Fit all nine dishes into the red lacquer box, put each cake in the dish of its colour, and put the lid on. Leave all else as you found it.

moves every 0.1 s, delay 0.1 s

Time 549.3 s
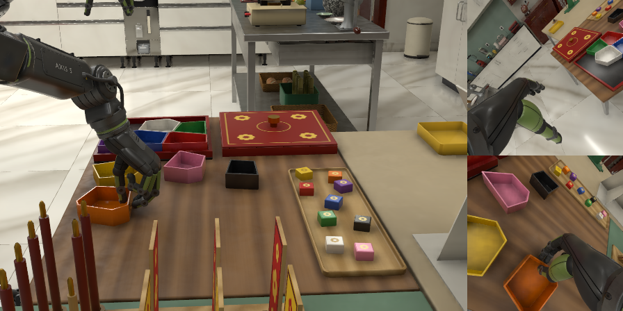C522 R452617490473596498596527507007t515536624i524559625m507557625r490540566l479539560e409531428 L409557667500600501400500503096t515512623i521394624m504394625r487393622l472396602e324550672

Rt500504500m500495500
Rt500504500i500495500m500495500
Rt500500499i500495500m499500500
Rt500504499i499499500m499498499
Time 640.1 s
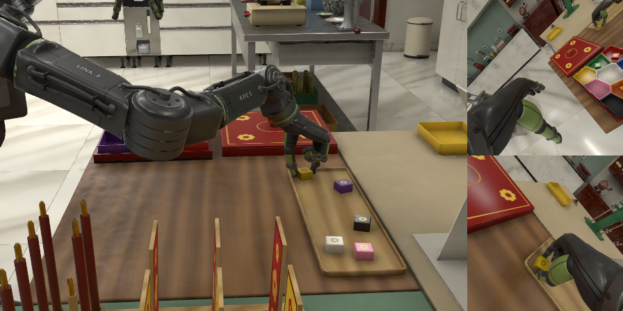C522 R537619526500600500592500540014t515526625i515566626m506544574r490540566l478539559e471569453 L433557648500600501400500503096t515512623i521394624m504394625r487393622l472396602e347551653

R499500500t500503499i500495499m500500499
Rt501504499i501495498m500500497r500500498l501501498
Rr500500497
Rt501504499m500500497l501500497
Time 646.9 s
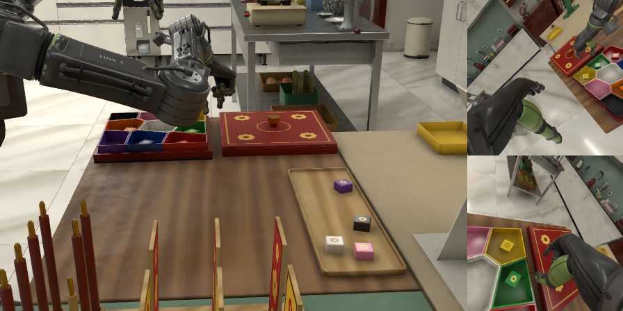C522 R492604585500600500562500578024t515520625i515574626m506544574r490540566l479539560e476570491 L433557648500600501400500503096t515512623i521394624m504394625r487393622l472396602e347551653

R540499454500509500500
R540499454500508500500
R540499454500508500500
R540500453500509500500
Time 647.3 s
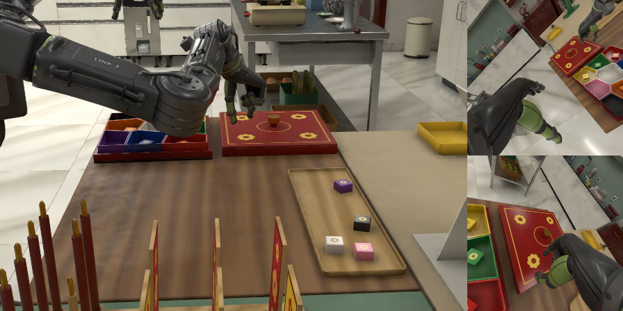C522 R509603566500600500572500570024t515520625i515574626m506544574r490540566l479539560e477569474 L433557648500600500400500503096t515512623i521394624m504394625r487393622l472396602e347551653

R540500453500509500500
R539500453500509500500
R539499453500509500500e497491475
R539499453500509500500e497490478
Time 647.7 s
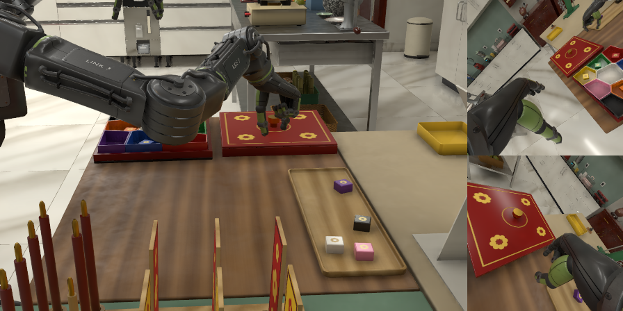C522 R527604546500600501581500559024t515520625i515574626m506544574r490540566l479539560e475566462 L433557648500600501400500503096t515512623i521394624m504394625r487393622l472396602e347551653

R538499453500508500500
R538500453500508500500
R538501453500509500500
R536504454500509500500
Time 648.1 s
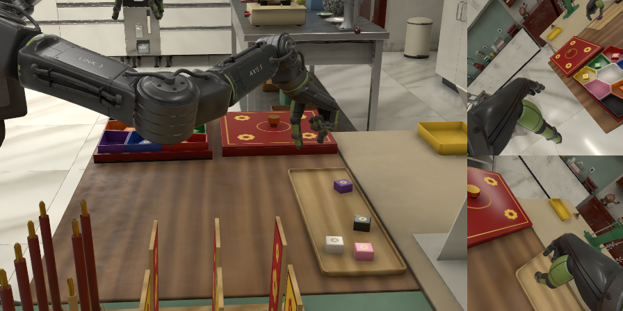C522 R544604525499600501587500549024t515520625i515574626m506544574r490540566l479539560e474563455 L433557648500600501400500503096t515512623i521394624m504394625r487393622l472396602e347551653

R533509457499508499500
R524514468499506499500
R515516481
R506511492500501500500
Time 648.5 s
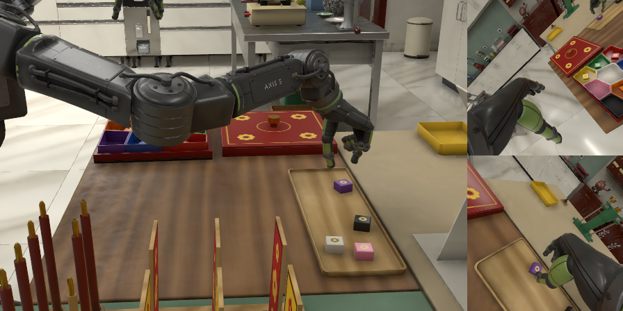C522 R555610511500600501591500541024t515520625i515574626m506544574r490540566l479539560e473564454 L433557648500600501400500503096t515512623i521394624m504394625r487393622l472396602e347551653

R501503498500501500500
R499498500
hold
hold
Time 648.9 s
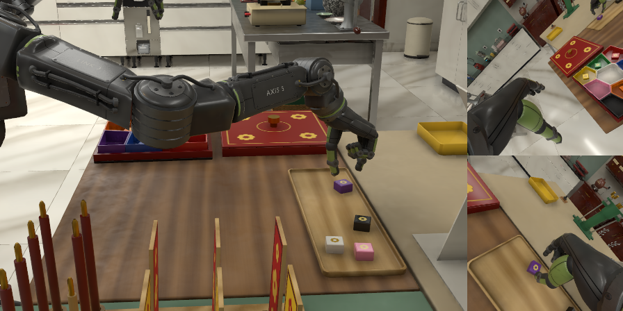C522 R556611511499600501592500540024t515520625i515574626m506544574r490540566l479539560e473565454 L433557648500600501400500503096t515512623i521394624m504394625r487393622l472396602e347551653

hold
hold
R498499501
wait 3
R497504499500497499500
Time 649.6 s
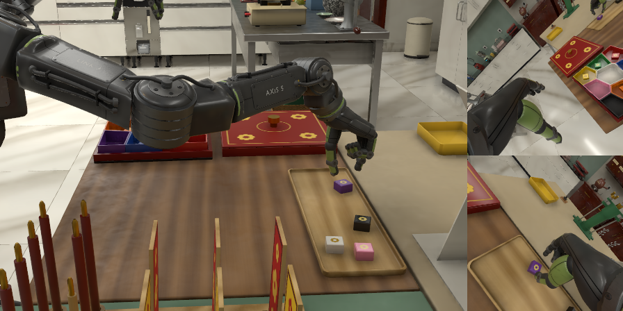C522 R555611511499600501592500540024t515520625i515574626m506544574r490540566l479539560e473565454 L433557648500600501400500503096t515512623i521394624m504394625r487393622l472396602e347551653

R495511498500495499500
R496514498
R498514499t500507500i500494500
R499512500500499500500
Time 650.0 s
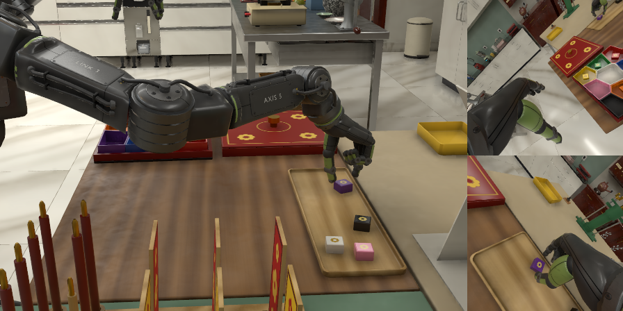C522 R554616510500600501590500544024t515520625i515574626m506544574r490540566l479539560e472567453 L433557648500600501400500503096t515512623i521394624m504394625r487393622l472396602e347551653

R499509500t500507500i500494500
Rt500506500i500494500
Rt500506500i500494500
Rt500502499i500497499
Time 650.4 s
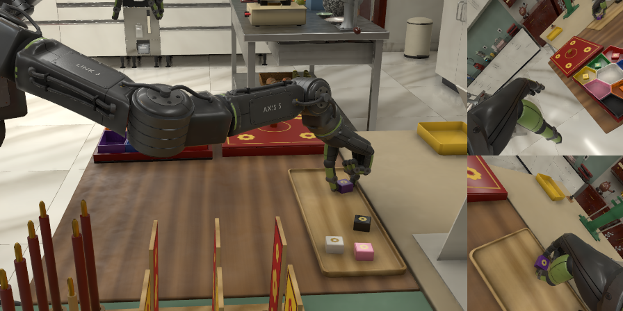C522 R554619511500600500589500545014t515527625i515568626m506544574r490540566l479539560e472568454 L433557648500600501400500503096t515512623i521394624m504394625r487393622l472396602e347551653

Rt500504498i500495498m500500498r500500498l500500498
Rm500500497r500500497
Rt500508499i500493499l500500497
Rm500500497r500501498
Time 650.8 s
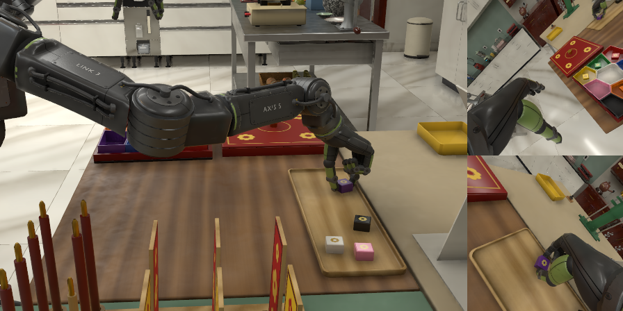C522 R554619510500600500589500545013t515527624i515566625m507544572r490540563l479539557e472568454 L433557648500600501400500503096t515512623i521394624m504394625r487393622l472396602e347551653

hold
R499497500m500500497r500501498l500501498
R499487500
R498474501e502488496
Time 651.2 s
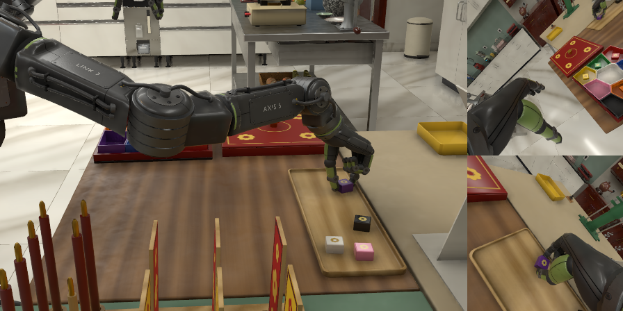C522 R554617510500600500589500545012t515528625i515566626m507544568r490541561l478540555e472567453 L433557648500600501400500503096t515512623i521394624m504394625r487393622l472396602e347551653

R489463505500498500500
R476461512500495500500
R461470520500491500500
R449482526500489500500
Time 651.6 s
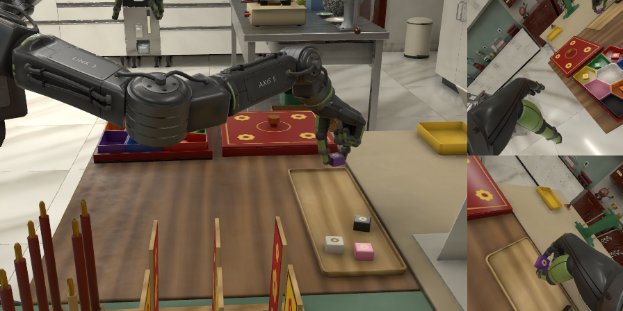C522 R545603515501600500586499551012t515528625i515566626m507544568r490541561l478540555e471562448 L433557648500600501400500503096t515512623i521394624m504394625r487393622l472396602e347551653

R443492529500488500500
R442497530501487501500
R441499529501487501500
R441499529500487501500e498500496
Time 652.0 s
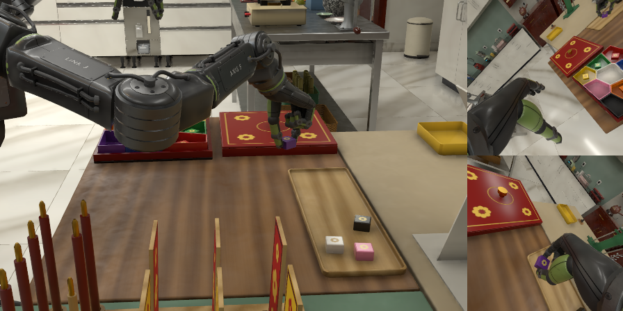C522 R521601528501600501575499566012t515528625i515566626m507544568r490541561l478540555e469562443 L433557648500600501400500503096t515512623i521394624m504394625r487393622l472396602e347551653

R440499528500487501500
R441499527500487501500
R440500527500487500500
R441499527500487500500
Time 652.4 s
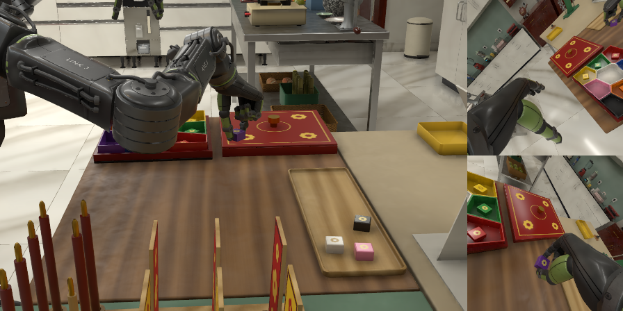C522 R495601540501600501561499579012t515528625i515566626m507544568r490541561l478540555e469564445 L433557648500600501400500503096t515512623i521394624m504394625r487393622l472396602e347551653

R440498526500487501500
R441498525501488501500
R440499524501488500500
R440499524500487500500e508512533
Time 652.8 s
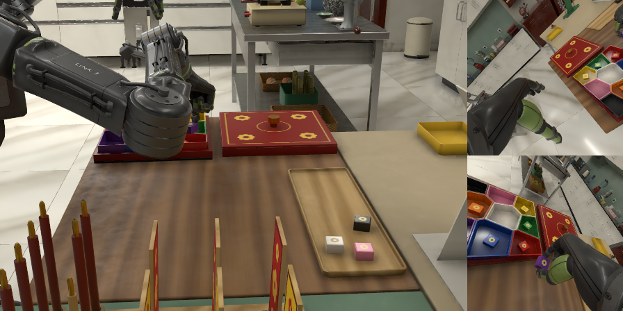C522 R469601551501600501545499589012t515528625i515566626m507544568r490541561l478540555e472569455 L433557648500600501400500503096t515512623i521394624m504394625r487393622l472396602e347551653

R440499524500487500500e508512539
R440499523500487501500
R440502521500488501500
R444504520500489500500
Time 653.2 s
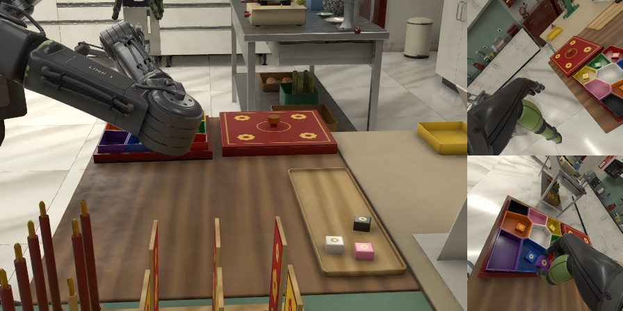C522 R443602561500600501528499596012t515528625i515566626m507544568r490541561l478540555e474575473 L433557648500600501400500503096t515512623i521394624m504394625r487393622l472396602e347551653

R456509515500491500500
R471512509501493501500
R485508504
R495502500
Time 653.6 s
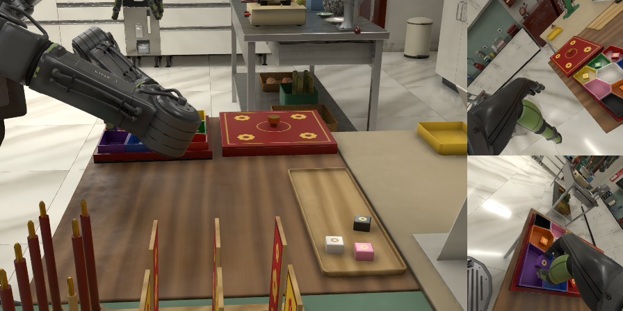C522 R429606566500600501518499598012t515528625i515566626m507544568r490541561l478540555e471581484 L433557648500600500400500503096t515512623i521394624m504394625r487393622l472396602e347551653

R500500499500500500500
hold
R500500499
R502504501499500499500
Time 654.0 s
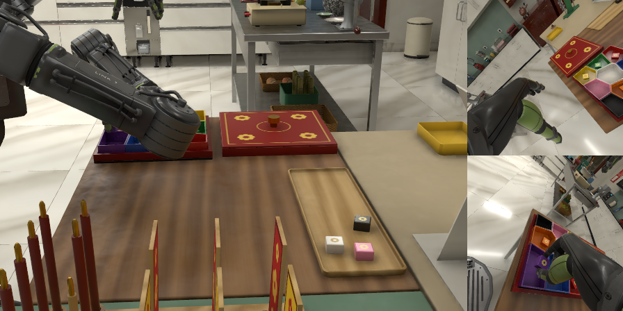C522 R429606566500600501518499598012t515528625i515566626m507544568r490541561l478540555e471581484 L433557648500600501400500503096t515512623i521394624m504394625r487393622l472396602e347551653

R504510502
R502516501
R500520499
R500518499
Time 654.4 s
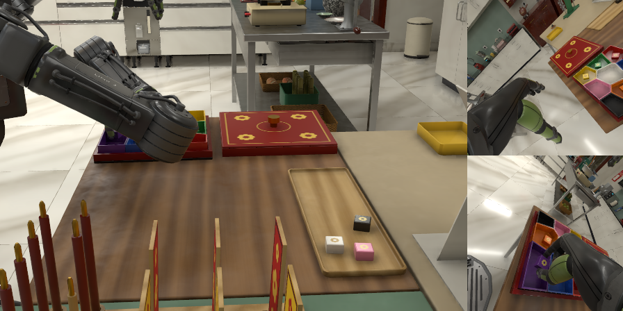C522 R430613567500600500518500598012t515528625i515566626m507544568r490541561l478540555e470584483 L433557648500600500400500503096t515512623i521394624m504394625r487393622l472396602e347551653

R500515499
R500510499500500500500
R500506499t500505499i501495499
Rt500502500i500498500
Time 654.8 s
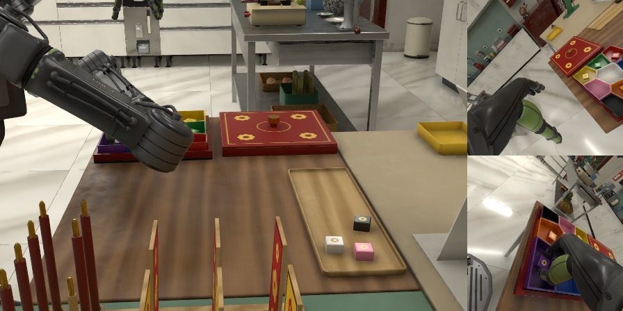C522 R431618567501600499518500598012t514528625i515567626m507544568r490541561l478540555e468586481 L433557648500600501400500503096t515512623i521394624m504394625r487393622l472396602e347551653

R499500499t500499500i500501500
Rt500497500i500503500
Rt500495500i500505500
Rt500495499i500505499m500500502r500500502l500500502
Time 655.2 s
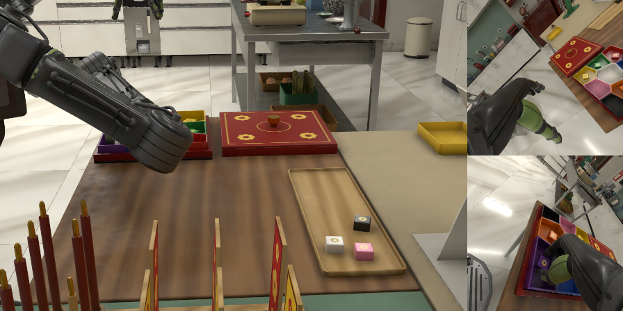C522 R430619567501600499518500598017t514525625i515570626m507544568r490541561l478540555e468586481 L433557648500600501400500503096t515512623i521394624m504394625r487393622l472396602e347551653

Rt501497499i500502499m500499503r500499503l501499503
Rt501500499i500499499m500499504
Rm500500504r500500502l501499503
Ri500499500r500500502l500500502
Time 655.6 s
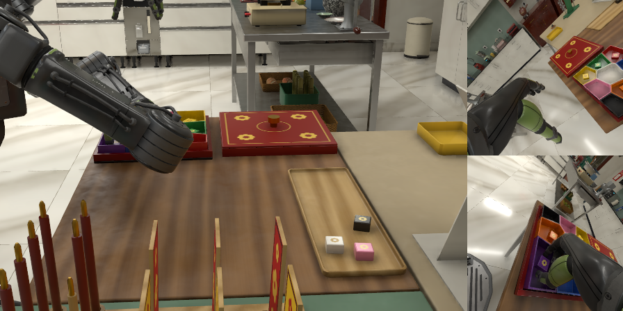C522 R430619567501600499518500598019t515523624i515571625m507543572r490540564l479539558e468586481 L433557648500600500400500503096t515512623i521394624m504394625r487393622l472396602e347551653

Rr500500502
hold
Rm499500501
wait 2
R500500498
hold
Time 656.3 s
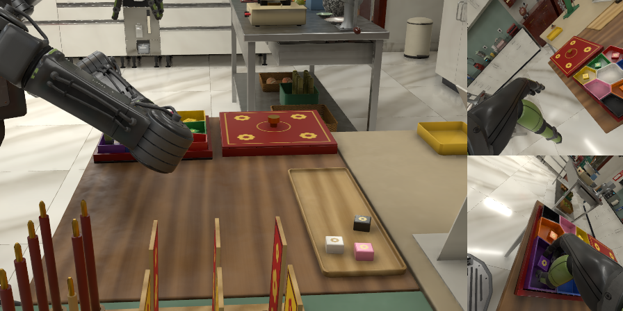C522 R430619567501600499518500598019t515523624i515571625m506543574r490540566l479539559e468587481 L433557648500600500400500503096t515512623i521394624m504394625r487393622l472396602e347551653

R500499498
hold
hold
hold
R500488499
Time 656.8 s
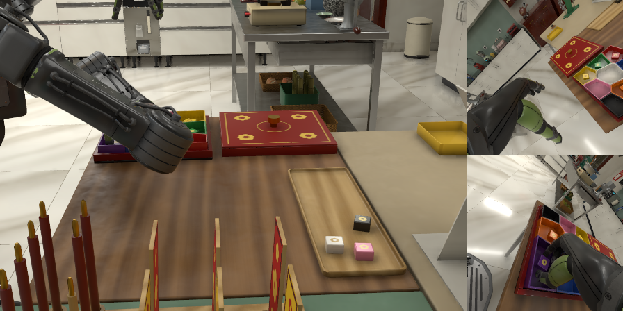C522 R430619566501600499518500598019t515523624i515571625m506543574r490540566l479539559e468586480 L433557648500600500400500503096t515512623i521394624m504394625r487393622l472396602e347551653

R502476498t500496500i500503500e509486507
R512469494500504500500
R524470489500509500500
R539478481500514500500
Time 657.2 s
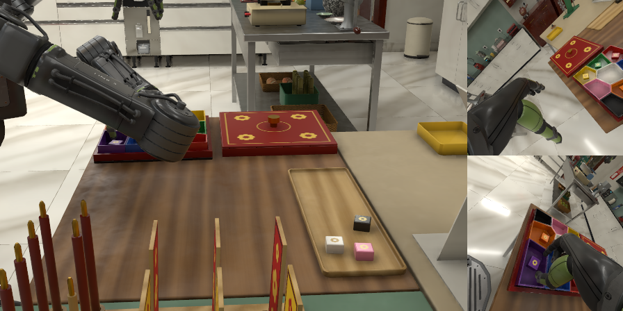C522 R436607565500600500524500597024t515520624i515574625m506543574r490540566l479539559e472580480 L433557649500600500400500503096t515512623i521394624m504394625r487393622l472396602e347551653

R551488475500518500500
R555495472500520500500
R555498471500520500500
R555499469499520500500
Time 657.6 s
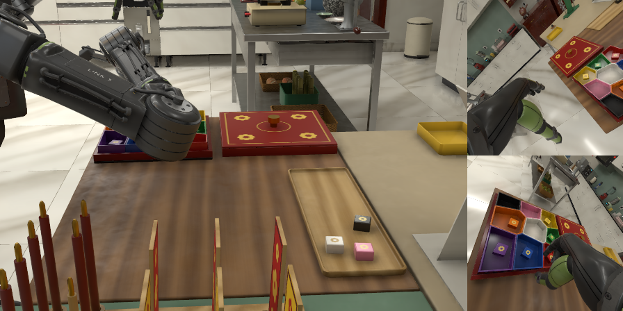C522 R459604553500600500550500587025t515519624i515574625m506543574r490540566l479539559e472574462 L433557648500600501400500503096t515512623i521394624m504394625r487393622l472396602e347551653

R555500468499520500500e494482462
R553500467500520499500
R552499467500520499500
R551500465500520500500
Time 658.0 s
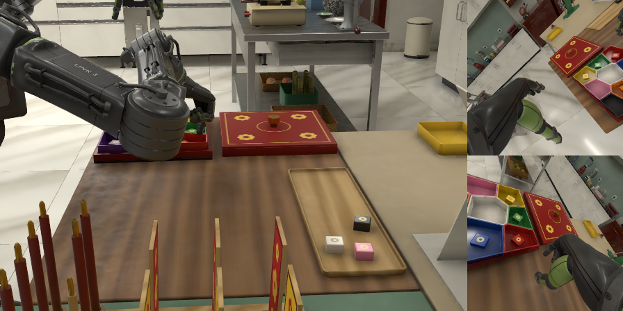C522 R482604540500600499573500568025t515519624i515574625m506543574r490540566l479539559e469567447 L433557648500600501400500503096t515512623i521394624m504394625r487393622l472396602e347551653

R551500464500520500500
R550499463500520499500
R549499462500520499500
R549499461500521500500
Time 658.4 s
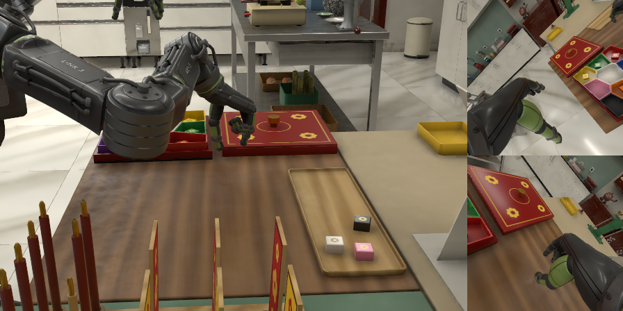C522 R505604524500600500590500543025t515519624i515574625m506543574r490540566l479539559e466563438 L433557648500600501400500503096t515512623i521394624m504394625r487393622l472396602e347551653

R548500460500521500500
R546499459499521499500
R545499458499521499500e499493496
R545499457500521499500
